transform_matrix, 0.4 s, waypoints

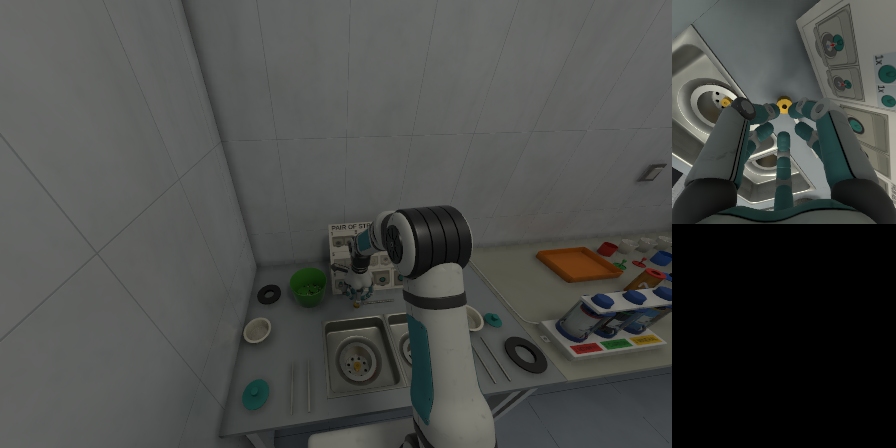R 578 22 917, 0 0 -100, 14 -99 0, 28, tips 0 -22 147, 21 -7 146, 13 18 146, -13 18 147, -21 -6 146. Base. Camera 30 176 1648, 81 -10 -57, -13 -99 0
matrix: 0.990 0.144 -0.003 0.578 0.144 -0.990 0.000 0.022 -0.003 0.000 -1.000 0.917; gripper: 0.028; thumb: 0.000 -0.022 0.147; index: 0.021 -0.007 0.146; middle: 0.013 0.018 0.146; ring: -0.013 0.018 0.147; little: -0.021 -0.006 0.146
base: 0.000 0.000 0.000

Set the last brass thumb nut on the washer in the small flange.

matrix: 0.990 0.141 -0.001 0.578 0.141 -0.990 -0.001 0.022 -0.001 0.000 -1.000 0.876; index: 0.021 -0.007 0.147; ring: -0.014 0.018 0.147
